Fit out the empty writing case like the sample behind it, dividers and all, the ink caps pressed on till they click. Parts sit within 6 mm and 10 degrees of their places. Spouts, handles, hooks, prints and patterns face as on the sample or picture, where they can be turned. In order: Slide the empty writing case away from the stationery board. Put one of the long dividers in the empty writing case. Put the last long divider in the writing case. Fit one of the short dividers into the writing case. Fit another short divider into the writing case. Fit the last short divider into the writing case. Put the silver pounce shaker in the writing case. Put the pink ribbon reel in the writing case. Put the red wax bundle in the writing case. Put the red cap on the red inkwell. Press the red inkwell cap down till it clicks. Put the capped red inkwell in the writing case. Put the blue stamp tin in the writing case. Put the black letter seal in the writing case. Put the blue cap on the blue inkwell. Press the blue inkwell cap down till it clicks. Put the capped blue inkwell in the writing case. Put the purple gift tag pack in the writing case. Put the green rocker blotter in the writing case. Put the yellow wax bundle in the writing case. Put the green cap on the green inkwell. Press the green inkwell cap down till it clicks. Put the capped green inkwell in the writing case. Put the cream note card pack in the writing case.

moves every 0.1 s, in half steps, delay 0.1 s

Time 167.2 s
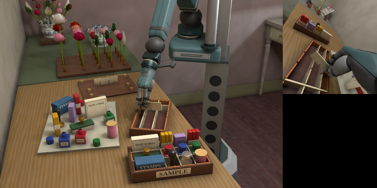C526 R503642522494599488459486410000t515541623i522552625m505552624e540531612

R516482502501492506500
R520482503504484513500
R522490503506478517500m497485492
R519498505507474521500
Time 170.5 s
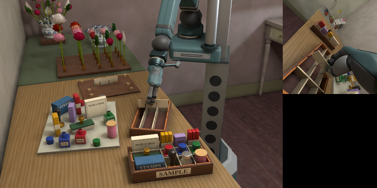C526 R508640523476597490486487402000t516541623i522552625m506552625e544528613

R500510502
R500510500
R500510500
R500510500
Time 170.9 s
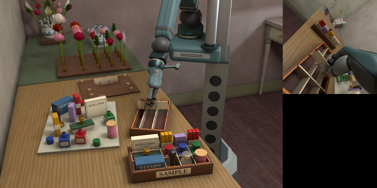C526 R508642523476597490486487402000t516541623i522552625m506552625e543529612

R502510500498500500500i497475485m499484490
R502510500
R502510502
R500508500m501486492
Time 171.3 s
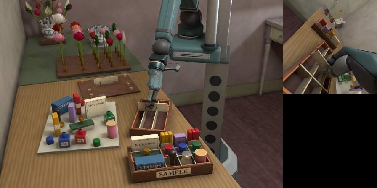C526 R508644523476596489486486402000t515541623i521552625m504552624e543530611

R500506500
Rm502487493
Rm504489494
hold
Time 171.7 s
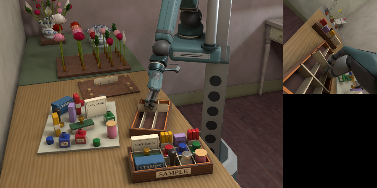C526 R508644523476597489486486402000t514541623i521552625m501552625e543530611

R500506502
R500510500m501485491
R500512500
R500512500
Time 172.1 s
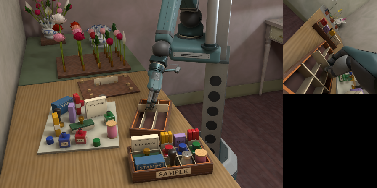C526 R508645523476597490486486402000t515541623i521552625m503553625e543531610

R500514500m503487493
R500516500
R500514500
R500512500
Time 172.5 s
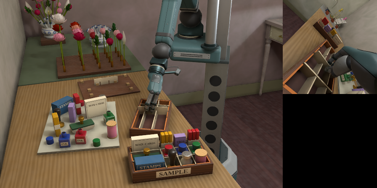C526 R508648523476597490486486402000t515541623i521552625m502553625e542533609

R500512500
R500514500
R500514500
R500514500
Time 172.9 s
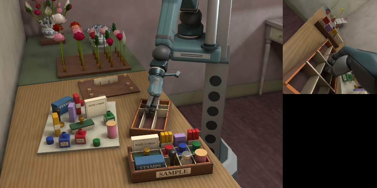C526 R508650523476597489486486402000t515541623i521552625m502553625e542534608

R500514500
R500516500
hold
hold
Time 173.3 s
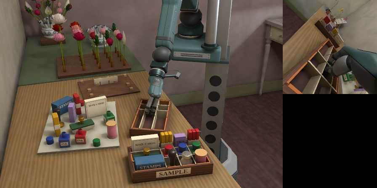C526 R508651523476596489486485402000t514541623i521552625m502552624e542534608

R500506500t506537478m503487492
R500498500t504529485i498480490m503490494
R500498500t501510496i499493497m501496498
Rt500499500i500501500m498501500
Rt500497500i500503500m498502500
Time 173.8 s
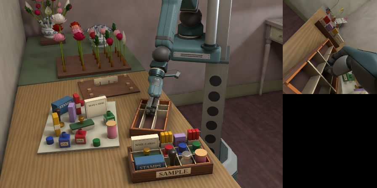C526 R508651523476597490486486402000t515540623i521553625m504553625e542534608

Rt500495500i500505500m499505500
R500498500t500494500i500507500m500507500
Rt500494501i500505500m501506501
Rt500497501
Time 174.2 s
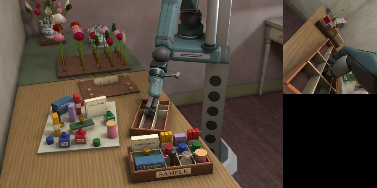C526 R508650523476597490486486402010t515535623i521559625m502559625e542534608

R500496500t501498500i500502500m502502500
R500472500502498500500t501499500
R497448504504496503500m501501500
R482446528513494506500
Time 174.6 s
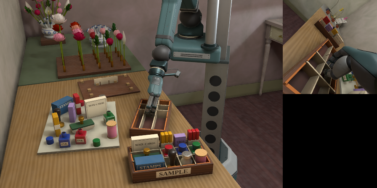C526 R508646523476597490487487402015t515532624i521562625m504562625e543531611

R463458555523492509500
R451476573527490510500
R445492583529490510500
R443500586529490508500
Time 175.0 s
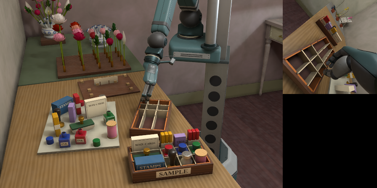C526 R500639536469595504494502400016t515532624i521562625m504562625e541524619

R441500586527490506500
R439500586528490504500
R438500588528490504500
R438502588526490502500
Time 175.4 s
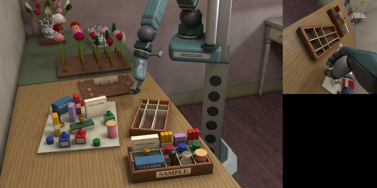C526 R488639554464591520501522402016t515532624i521562625m504562625e537522625

R436502588526490500500
R436500588527490498500
R436500588525490496500
R438500590523490493500
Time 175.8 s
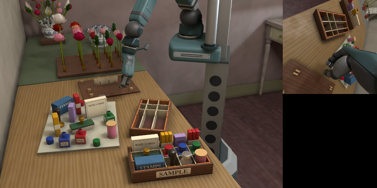C526 R475639573463586534509540409016t515532624i521562625m504562625e531521630

R436500589521490493500
R438502590520490491500
R438502588520492489500
R444500579516492488500
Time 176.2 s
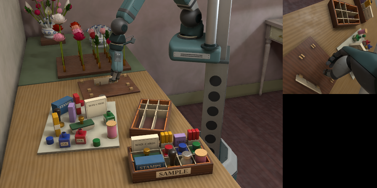C526 R463639593465582545518553417016t515532624i521562625m504562625e524523635

R453502568512492490500
R469510548507494493500
R482516528505496495500
R490512511
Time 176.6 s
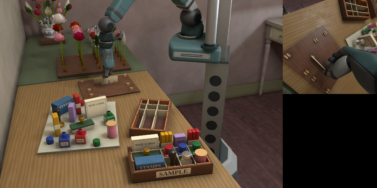C526 R455640605468580550526558423016t515532624i521562625m504562625e518526637

hold
R500500502
hold
R500502500t500498500i500502500m500502500
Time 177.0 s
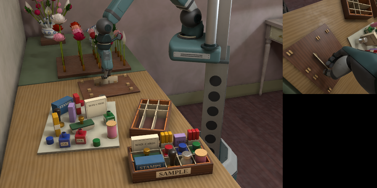C526 R454642606468580550527559423016t515532624i521562625m504562625e518527637

R500514498
R500528498
R500534500
R500530500
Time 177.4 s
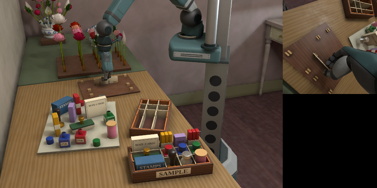C526 R454646606468580550527558423019t515530624i521564625m504564625e516529636

R500524500
R500518500
R500510500
hold
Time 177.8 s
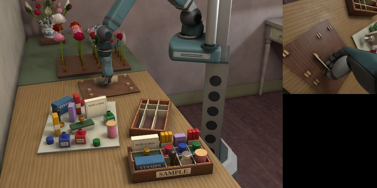C526 R454650606468580550526558423019t515530624i521564625m504564625e514531635

hold
Rt500504500i500496500m500495500
hold
Rt500504500i500496500m500495500
Rt500503500i500495500m500495500
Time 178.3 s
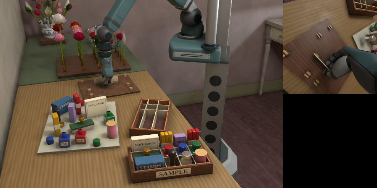C526 R454651606468580550526558423013t515533624i521560625m504560625e514531635

Rt500503500m500495500
Rt500503500i500495500m500495500
Rt500504500i500499500m500495500
Rt500501500i500499500m500499500
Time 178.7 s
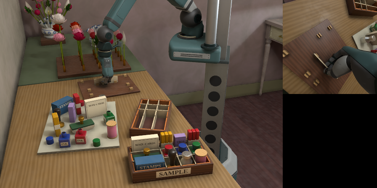C526 R454651606468580550526558423006t515535624i521557626m504555626e514531635

Rt500504498i500497498m500498498
Rt501508497i499494498m500497498
Rt501509497i499493498m500497498
Rm500497498
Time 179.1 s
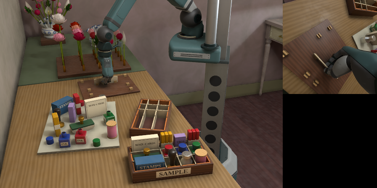C526 R454651606468580550526558423003t515537624i521555625m504554625e514531635

Rm500496498
Rt501509498
hold
Rt500507498i500496498m500498499
R500498502t500505498i500497498
R500494502t500504499i500498499m500499500
R500490502t500503499
R500486500
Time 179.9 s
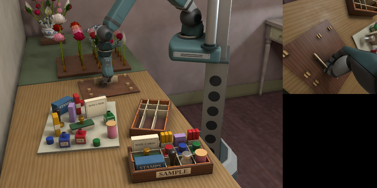C526 R454649606468580550526558423003t516537624i521556625m504554625e514530635

R500486500
R498484500t499502499
R498482502i500498499
R500482502
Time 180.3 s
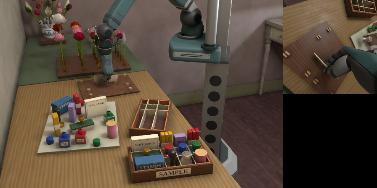C526 R454646606468580550526558423003t516537624i521556625m504554625e516529636

R500480502t498502500
R500484500
R500492500i500498500
Rt501501500
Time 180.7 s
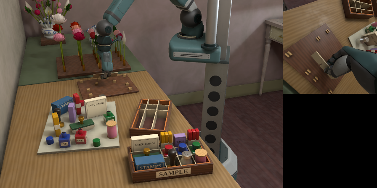C526 R454643606468580550526558423001t515538624i521554625m504553625e517527637

Ri500498500
Rt501502500m500499500
R505494493500500502500t501512496i500492497m501496498
R516482476497500504500t503526488i499483492m501491495
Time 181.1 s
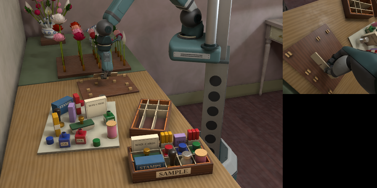C526 R454643605468580550526558423000t515539624i521553625m504553625e517527637

R531476454493498507500t505538478i498475486m501486493
R547480432490496511500t506538477i497475485m501486492
R555484417486496510500i497475485m500485492
R558486410486496510500
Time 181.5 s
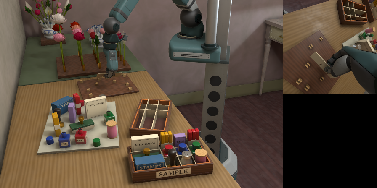C526 R462639592462581544524555420000t516541623i521552624m504552625e525523634

R558486410484496510500i498474485
R558486410482496509500
R560484408483496508500
R560486410483496506500
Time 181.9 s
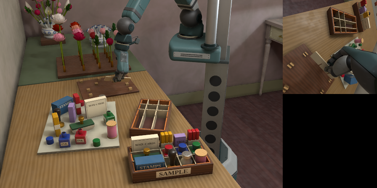C526 R474635572455583533523546414000t516541623i521552624m507552625e533521629

R560486410481496505500
R560486410481496505500
R560484408481496503500
R560486408480498501500
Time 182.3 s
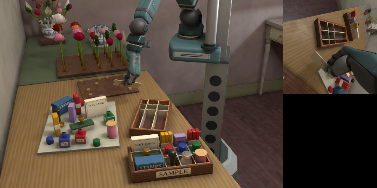C526 R486632552451585520524536410000t516541623i521552624m507552625e539521625

R560486410480498501500
R560486412480498501500
R560484410478500499500
R560486410478500497500
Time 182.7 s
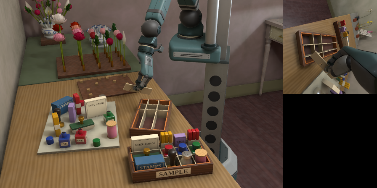C526 R498629532451587507525521406000t516541623i521552624m507552625e543523619

R558486410478500497500
R558486412478500497500
R553494419481500495500
R547506430482500495500
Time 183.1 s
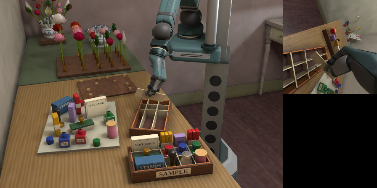C526 R509627513454588494525506403000t516541623i521552624m507552625e547528613

R533520452486500496500
R515532480492500499500
R505528497
R502516500
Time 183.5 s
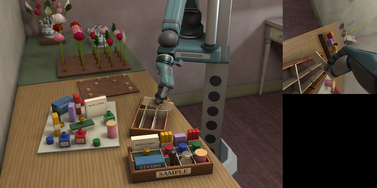C526 R513632507455589489525500403000t516541623i521552624m507552625e548532608

hold
hold
Ri498474485m498485491
R499506504494502499500
R499516506486506498500
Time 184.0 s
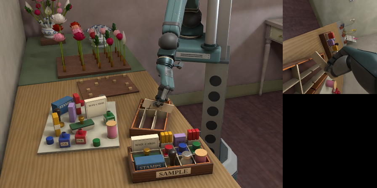C526 R514633507455588488525499403000t516541623i521552624m506552625e548532608

R495522505486508498500
R491524503492504499500
R490526500
R488528498500500502500
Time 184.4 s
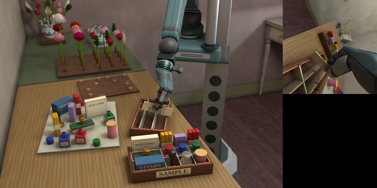C526 R512638507455588483521492403000t516541623i521552624m506552625e547534606

R488526498
R490526500
R491510505500502500500
R491482509
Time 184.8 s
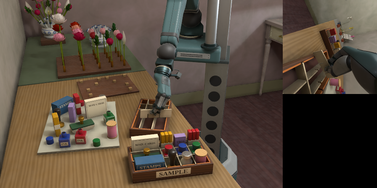C526 R511642507455587483520492402000t516541623i521552624m506553625e546536605

R486474510501508494500
R484480512500518484500
R484492512499524478500
R486498512499524478500
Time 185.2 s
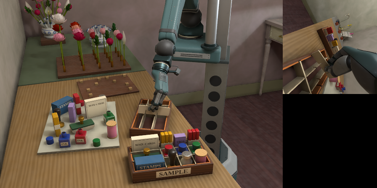C526 R509638509461591487511491401000t516541623i521552625m506552625e545534607

R488500512499524478500
R488502512499524478500
R491502509500518484500t506536478m499484490
R495500503501510492500
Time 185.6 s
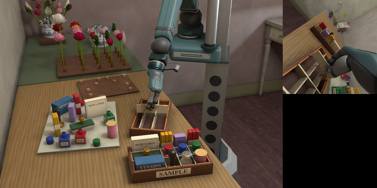C526 R507639512474596492492490401000t516541623i521552625m506552625e543534608

hold
Rm500486492
hold
R500502500500498502500
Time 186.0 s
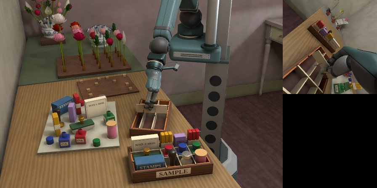C526 R506639512476597493489490401000t516541623i521552625m505552625e543534608

R500506502499496504500m499484491
R502508502497496504500
R500510500
R500510500
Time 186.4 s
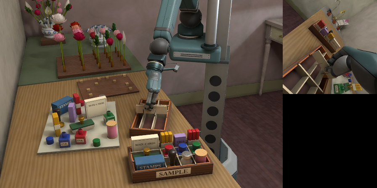C526 R506640512474596492491489401000t516541623i521552625m505552625e543534607

R500510500500500500500
R500510502
R500510502
R500510500
